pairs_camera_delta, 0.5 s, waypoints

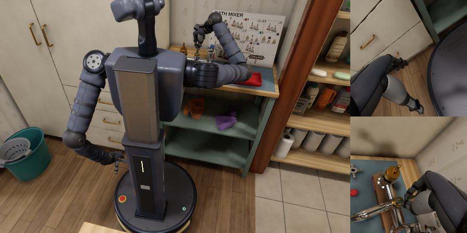R 134 -414 1434, -2 73 68, -53 -59 61, 0, tips 15 37 124, 16 56 126, 7 44 69, -10 41 61, -21 40 55. L -351 304 1519, -1 73 68, -16 67 -72, 96, tips 15 12 123, 21 -106 124, 4 -106 125, -13 -107 122, -28 -104 102. Base. Camera 1673, 1 -73 -68

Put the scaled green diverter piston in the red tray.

R: position x=+35 y=+4 z=-53 rotation rx=+0.1 ry=-2.0 rz=-1.9 grip=+1 thumb thumb_x=+0 thumb_y=+6 thumb_z=-1 index index_x=+1 index_y=-5 index_z=-1 middle middle_x=+0 middle_y=+0 middle_z=+1 ring ring_x=+0 ring_y=+0 ring_z=+0 little little_x=+0 little_y=+0 little_z=+0 | L: position x=+0 y=+0 z=+0 | base forward=+0 left=+0 turn_left=+0.0
